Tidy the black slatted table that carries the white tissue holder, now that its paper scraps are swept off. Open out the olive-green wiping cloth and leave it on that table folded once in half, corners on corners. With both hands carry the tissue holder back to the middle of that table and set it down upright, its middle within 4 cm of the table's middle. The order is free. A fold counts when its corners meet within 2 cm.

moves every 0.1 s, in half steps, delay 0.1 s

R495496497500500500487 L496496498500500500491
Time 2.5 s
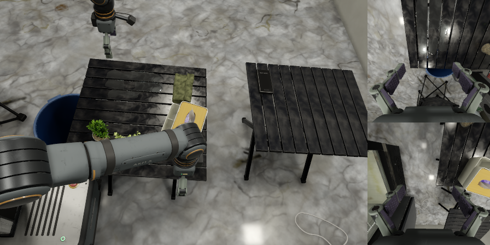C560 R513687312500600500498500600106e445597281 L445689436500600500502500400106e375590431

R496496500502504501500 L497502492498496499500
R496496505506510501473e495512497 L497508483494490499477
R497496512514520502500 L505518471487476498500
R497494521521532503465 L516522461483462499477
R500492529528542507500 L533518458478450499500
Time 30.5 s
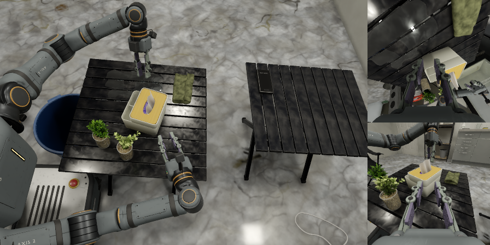C560 R503705346470517594595500530031e443713275 L479713430517589458582464456027e398693431

R535496455500536500500 L595510593533524451500
R534496457500534500500 L595514589537526456500
R527496467500528500500 L594518577541530462500
R519496474500520500500 L591520564543534467500
L588522547544540475500
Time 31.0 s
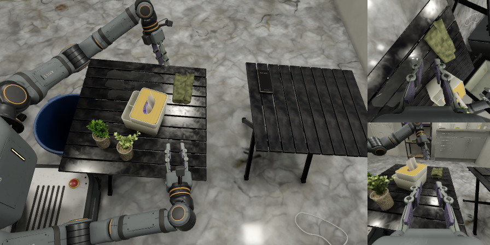C560 R510705338493517598600500508034e438721272 L498716448537589473558456432027e413697424

R504498493 L583522530545544480500
L579518512545546486500
L573512500545548491500
L566508488540548495500
L559504484537544498500
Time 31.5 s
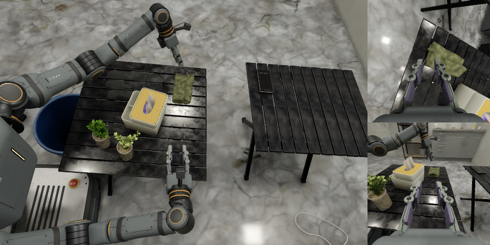C560 R511705338494517598600500506034e438721271 L514721452539591487527475407027e429693414

L545500482531536500500
L532496484524526501500
L517496488513516500500
L507496495
L502496496503502499500
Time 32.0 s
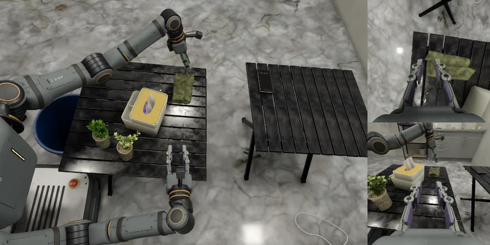C560 R511705338494517598600500506034e438721271 L520721449536593493509489401027e435690409

hold
hold
hold
hold
hold
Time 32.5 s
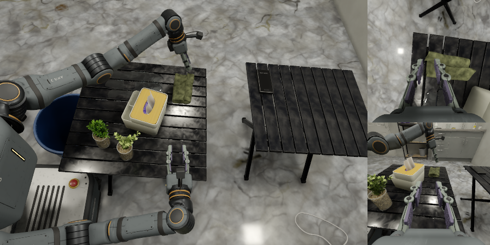C560 R511705338494517598600500506034e438721271 L521721449537593494509490401027e435690409

R500498500
hold
hold
hold
L500508500
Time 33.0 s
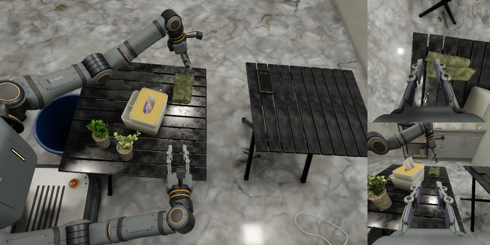C560 R511705338494517598600500506034e438721271 L521721449537593494509490401027e435690409

R499498497 L503520499
L510538498498500499500
L514550498
L514554498
R498498499 L512550499
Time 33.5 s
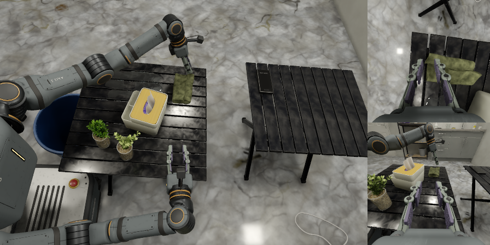C560 R511705338494517598600500506034e438721271 L523729449537593493509489401027e436690408

L505536498
L503522499
L499510497
hold
hold
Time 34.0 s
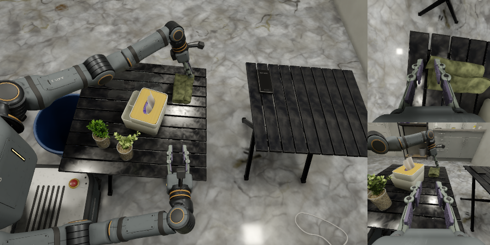C560 R511705338494517598600500506034e438721271 L524735450537593493509489401027e437690407

L496498498500500500494
hold
hold
hold
hold
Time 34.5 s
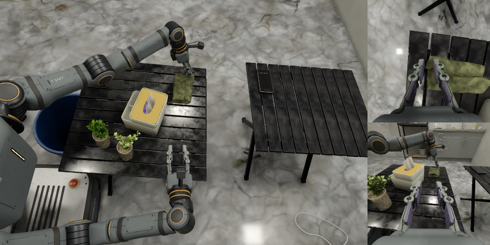C560 R511705338494517598600500506034e438721271 L524735450537593493509489401021e437689407

hold
hold
hold
hold
hold
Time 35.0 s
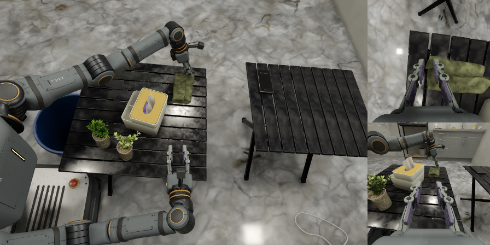C560 R511705338494517598600500506034e438721271 L524735450537593493509489401021e437689407

hold
hold
hold
hold
hold
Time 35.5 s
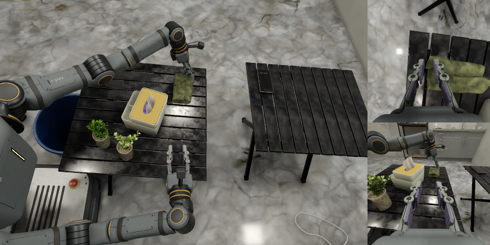C560 R511705338494517598600500506034e438721271 L524735450537593493509489401021e437689407

hold
hold
hold
hold
hold
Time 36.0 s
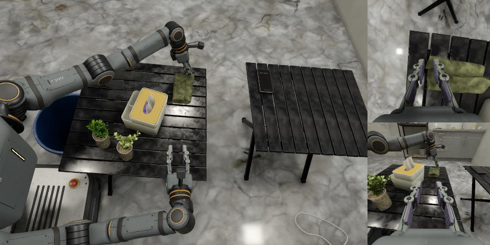C560 R511705338494517598600500506034e438721271 L524735450537593493509489401021e437689407

hold
hold
hold
hold
hold
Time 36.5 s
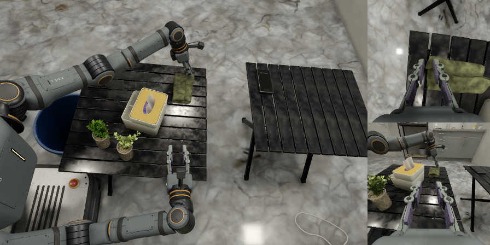C560 R511705338494517598600500506034e438721271 L524735450537593493509489401021e437689407

hold
hold
hold
hold
hold
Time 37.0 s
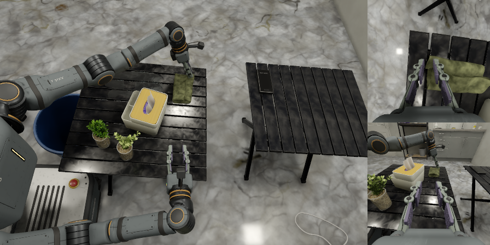C560 R511705338494517598600500506034e438721271 L524735450537593493509489401021e437689407

hold
hold
hold
hold
hold
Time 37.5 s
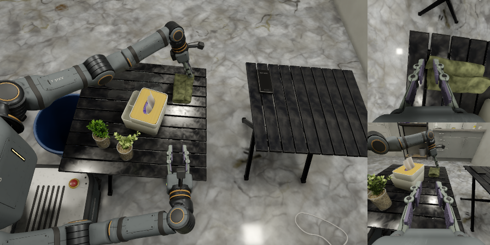C560 R511705338494517598600500506034e438721271 L524735450537593493509489401021e437689407

hold
hold
hold
hold
hold
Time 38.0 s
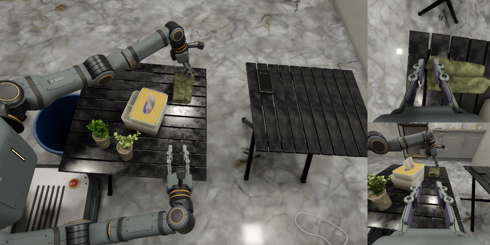C560 R511705338494517598600500506034e438721271 L524735450537593493509489401021e437689407

hold
hold
hold
hold
hold
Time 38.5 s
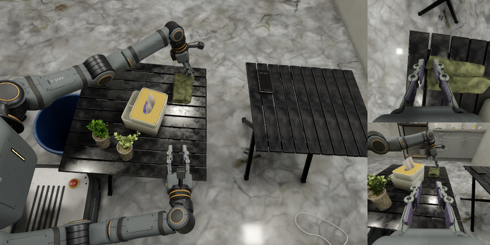C560 R511705338494517598600500506034e438721271 L524735450537593493509489401021e437689407

hold
hold
hold
hold
hold
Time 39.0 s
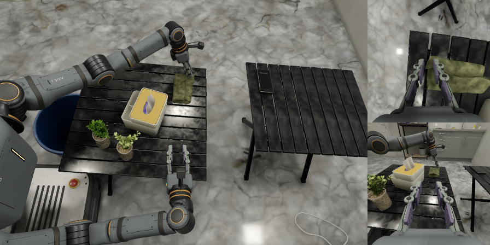C560 R511705338494517598600500506034e438721271 L524735450537593493509489401021e437689407

L499496497501500498493
hold
hold
hold
hold
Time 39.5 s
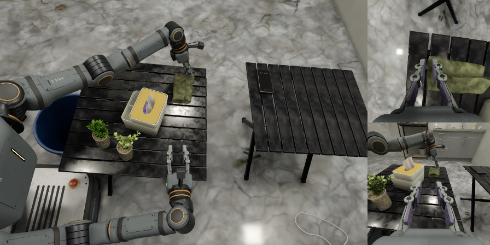C560 R511705338494517598600500506034e438721271 L524735450537592493509489401014e437690407

hold
hold
hold
hold
hold
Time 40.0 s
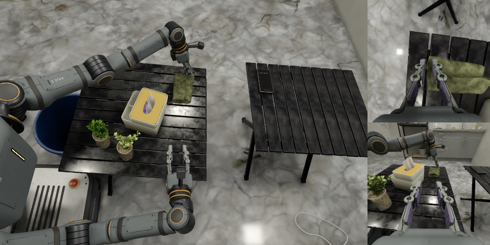C560 R511705338494517598600500506034e438721271 L524735450537592493509489401014e437690407

hold
hold
hold
hold
hold
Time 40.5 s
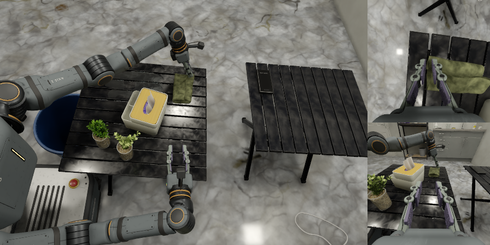C560 R511705338494517598600500506034e438721271 L524735450537592493509489401014e437690407

hold
hold
hold
hold
hold
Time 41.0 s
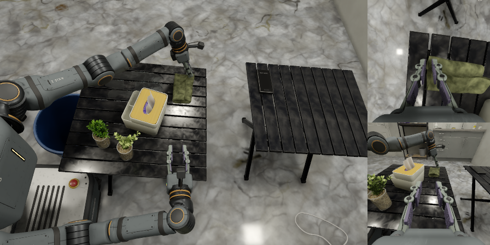C560 R511705338494517598600500506034e438721271 L524735450537592493509489401014e437690407

hold
hold
hold
hold
hold
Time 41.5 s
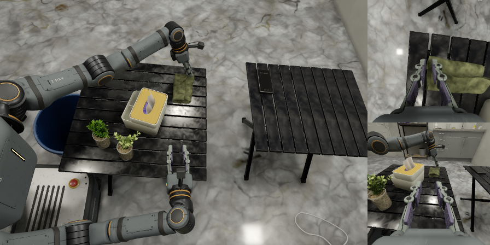C560 R511705338494517598600500506034e438721271 L524735450537592493509489401014e437690407

hold
hold
hold
hold
hold
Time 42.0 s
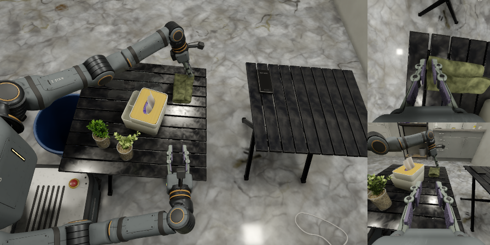C560 R511705338494517598600500506034e438721271 L524735450537592493509489401014e437690407

hold
hold
hold
hold
hold
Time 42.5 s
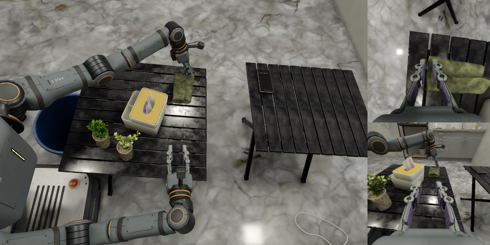C560 R511705338494517598600500506034e438721271 L524735450537592493509489401014e437690407

hold
hold
hold
hold
hold
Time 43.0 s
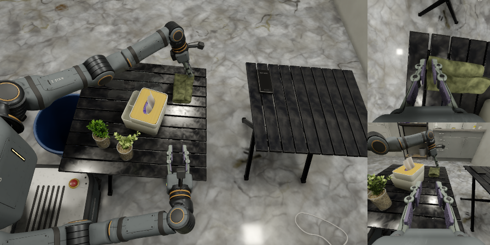C560 R511705338494517598600500506034e438721271 L524735450537592493509489401014e437690407

hold
hold
hold
hold
hold
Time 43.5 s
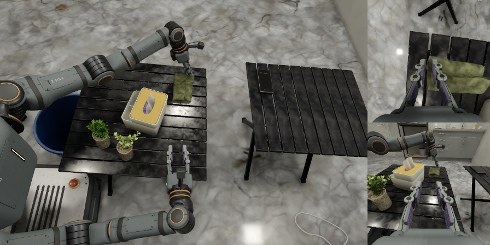C560 R511705338494517598600500506034e438721271 L524735450537592493509489401014e437690407

hold
hold
hold
hold
hold
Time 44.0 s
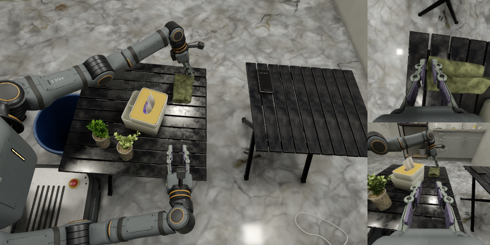C560 R511705338494517598600500506034e438721271 L524735450537592493509489401014e437690407

L496498498500500500493
L496498498500500500493
L496496498500500500493
L496496498500500500494
hold
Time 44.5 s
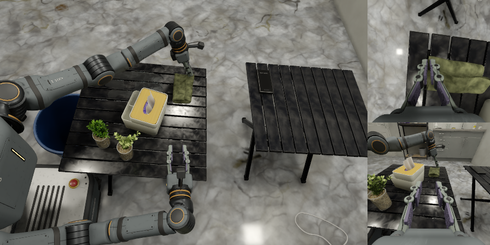C560 R511705338494517598600500506034e438721271 L524735450537592493509489401005e437690407

hold
hold
L497498496500500500490
hold
hold
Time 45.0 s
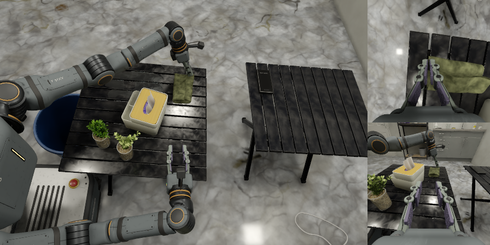C560 R511705338494517598600500506034e438721271 L524735450537593492509488401003e437689407

hold
hold
L496496498
L495488497
L495480497
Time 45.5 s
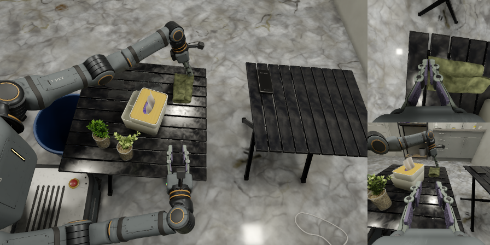C560 R511705338494517598600500506034e438721271 L524734450537593492509488401002e437690407

L494466495
L492456494
L492456494
L492464494
L495478496
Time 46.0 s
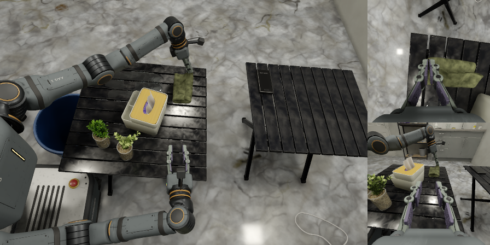C560 R511705338494517598600500506034e438721271 L523727449537593493509489401002e436690407

hold
hold
L496496498
hold
hold
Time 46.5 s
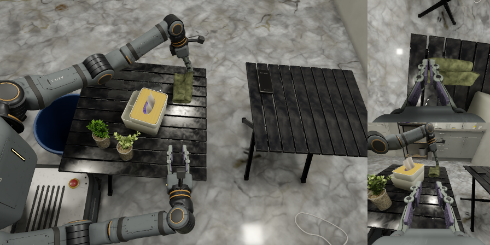C560 R511705338494517598600500506034e438721271 L523726449537593492509488401002e436689408

R498494499 L496494498
R498486499e500490500 L499484497e503488499
R498472499e500476500 L499470497e503474499
R498456499e500460500 L497454496e503458499
R498442499e502448501 L496442498e503446499
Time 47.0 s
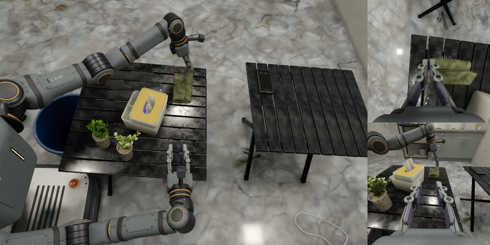C560 R511701338494517598600500506034e438718271 L523723449537593493509488401002e436686408

R498436499e503444499 L496436498e503442499
R498438499e503446499 L496438498e504442497
R499446497e500448500 L496444498e503446499
R499448497e500448500 L499446497e503446499
R499450497e500448500 L499448497e501448498
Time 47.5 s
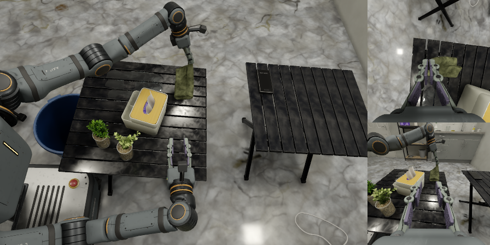C560 R511689338494517598600500506034e439707271 L523711449537593492509488401002e437675408

R498448499e500448500 L499446497e501446498
R498450499e500450500 L496448498e501448498
R498452499e500450500 L496450498e501450498
R496450498e500450500 L496450498e501450498
R496450498e500450500 L496448498e501448498
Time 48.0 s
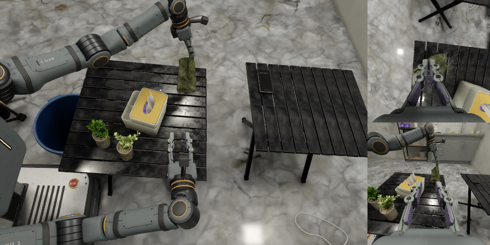C560 R511679338494517598600500506034e439697271 L523701449537593493509488401002e437665408

R496446498e500448500 L496444498e503446499
R498448499e500448500 L496446498e503446499
R499448497e500448500 L497446496e503448499
R499450497e500448500 L497448496e502448496
R499456497e498450499 L497454496e501452498
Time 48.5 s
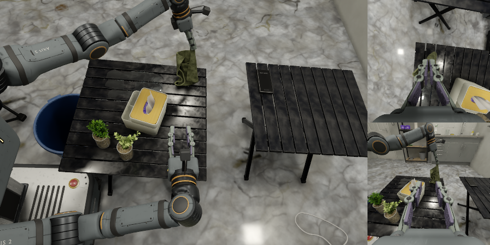C560 R511669338494517598600500506034e439687271 L523690449537593493509488401002e437655408

R498466499e498458499 L497466496e501460498
Re498474499 Le501474498
hold
hold
hold
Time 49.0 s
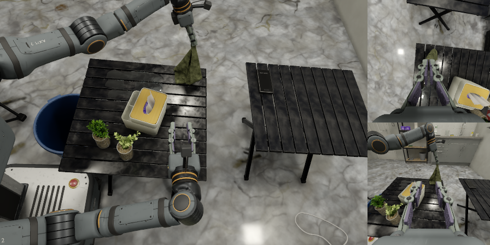C560 R511665338494517598600500506034e438682271 L523687449537593492509488401002e436650408

hold
hold
hold
L496496498
hold
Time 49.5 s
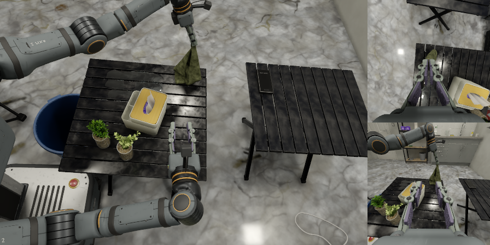C560 R511665338494517598600500506034e438682271 L523686449537593492509488401002e436650408

hold
hold
hold
hold
R499504493 L496486489
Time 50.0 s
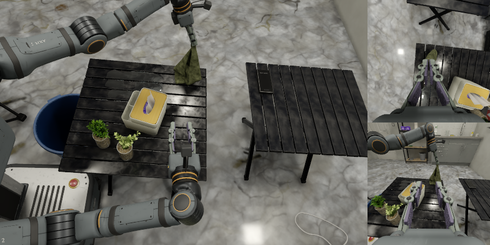C560 R511665338494517598600500506034e438682271 L523686449537593492509488401002e436650408

R501510489500502500500 L494474481497500501500
R503522481 L492456467493500501500
R504530473 L492440454488500501500
R507538468501502498500 L491424436485502504500
R509544464 L491414418480502504500
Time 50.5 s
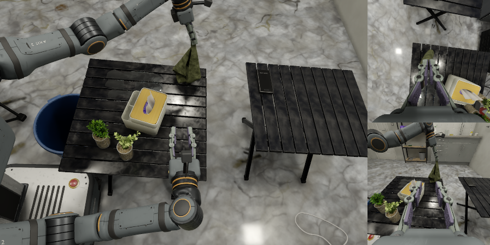C560 R512670334495517598600500505034e438684269 L523678442537592488509484402002e436651407

R509548462500502500500 L493410401475502506500
R508550461 L494416390471502506500
R508548461500502500500 L496428380468502502500
R509548462 L497440374465502499500
R509548462500502500500 L497454369462502497500
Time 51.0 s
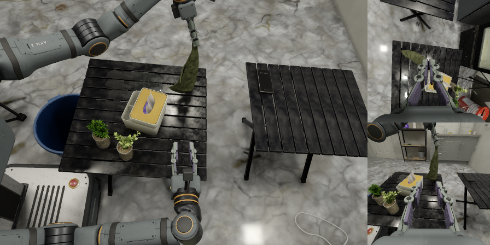C560 R514680327496517598600500504034e437686263 L522662420535589471509466406002e439651404

R509548462500502500500 L498464368460502496500
R508546466 L500474364461502499500
R507542468500504500500 L501482362462502504500
R506532474 L501488365465504507500
R503524479 L501492367467506508500
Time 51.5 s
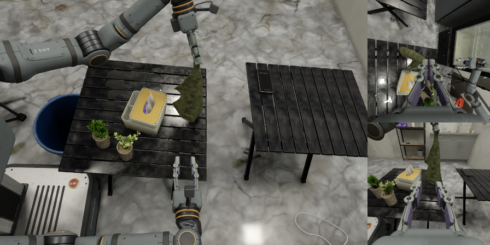C560 R517690320498517599600500502034e437687259 L523657393534579449508443418002e440658400

L502494374473506509500
L501494380478506509500
L501494389482506509500
L500496395485504508500
L501498402490504506500
